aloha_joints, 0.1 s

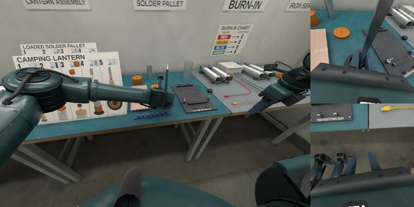R joints 136 101 -113 117 -87 103 9, 331 -458 891, 17 4 -98, 17 -99 -1, 36. L joints 97 0 -110 86 -148 50 90, 570 -160 841, 76 -42 -49, -49 -87 -2, 17. Torso joints 232. Base. Camera 113 -15 1170, 75 -14 -64, -18 -98 0
[1.695, -0.006, -1.919, 1.497, -2.589, 0.875, 1.572, 0.15, 2.380, 1.755, -1.975, 2.042, -1.526, 1.805, 0.154, 0.33, 0.232, 0.000, 0.000, 0.000]

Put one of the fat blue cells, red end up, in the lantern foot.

[1.694, -0.007, -1.920, 1.498, -2.581, 0.874, 1.569, 0.25, 2.380, 1.754, -1.975, 2.042, -1.526, 1.805, 0.154, 0.33, 0.232, 0.000, 0.000, 0.000]
